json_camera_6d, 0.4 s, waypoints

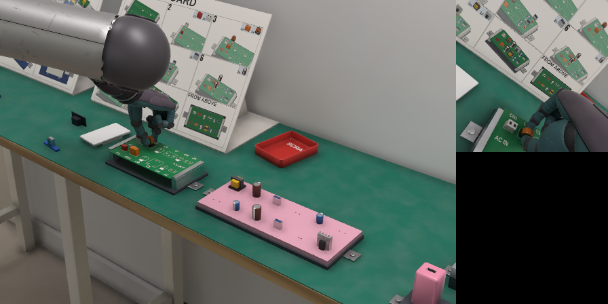R -157 -28 1462, 1 87 49, 67 -37 65, 0, tips 15 37 124, 16 58 125, 7 44 71, -10 40 63, -21 39 57. Camera 726, 0 -88 -48
{"arm": {"position": [-0.157, -0.028, 1.462], "rotation": [-0.746, -0.322, 0.583, 0.666, -0.369, 0.648], "gripper": 0.000, "thumb": [0.015, 0.037, 0.124], "index": [0.016, 0.058, 0.125], "middle": [0.007, 0.044, 0.071], "ring": [-0.010, 0.040, 0.063], "little": [-0.021, 0.039, 0.057]}}

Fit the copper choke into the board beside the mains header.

{"arm": {"position": [-0.157, -0.026, 1.463], "rotation": [-0.740, -0.325, 0.589, 0.673, -0.365, 0.644], "gripper": 0.000, "thumb": [0.015, 0.036, 0.124], "index": [0.016, 0.058, 0.125], "middle": [0.007, 0.044, 0.071], "ring": [-0.010, 0.040, 0.064], "little": [-0.021, 0.039, 0.057]}}
